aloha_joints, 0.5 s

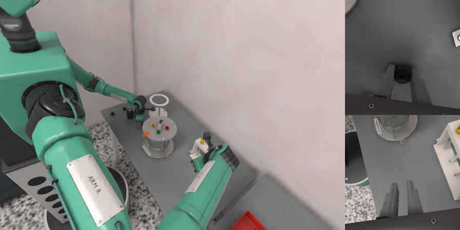R joints 55 83 -66 103 -67 69 -74, 489 -436 274, 4 50 -86, 100 -8 0, 13. L joints 29 26 -60 97 -143 91 25, 475 105 16, 0 0 -100, -52 -86 0, 26. Torso joints 735. Base. Camera 132 -666 895, 47 57 -67, 83 -54 12
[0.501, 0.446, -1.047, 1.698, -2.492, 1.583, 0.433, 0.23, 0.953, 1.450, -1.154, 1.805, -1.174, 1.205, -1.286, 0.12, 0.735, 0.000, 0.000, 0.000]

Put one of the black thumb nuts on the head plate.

[0.533, 0.452, -1.017, 1.788, -2.454, 1.686, 0.578, 0.13, 0.954, 1.450, -1.153, 1.805, -1.173, 1.207, -1.285, 0.12, 0.734, 0.000, 0.000, 0.000]
